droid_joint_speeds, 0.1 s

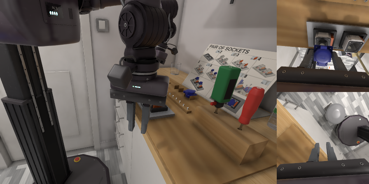R joints 104 47 -116 106 -73 5 60, 467 -223 116, 1 0 -100, -100 5 -1, 19. L joints 104 37 -116 98 -71 27 0, 438 144 128, -27 -16 -95, 50 -87 0, 50. Torso joints 837. Base. Camera 512 -476 317, -17 90 -41, 98 21 5

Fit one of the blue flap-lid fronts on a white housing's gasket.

[0.00, 0.00, 0.00, -0.01, 0.00, 0.00, 0.00, 0.83, -0.11, -0.01, -0.04, -0.05, 0.08, -0.08, -0.03, 0.57, 0.000, 0.000, 0.000, 0.00]
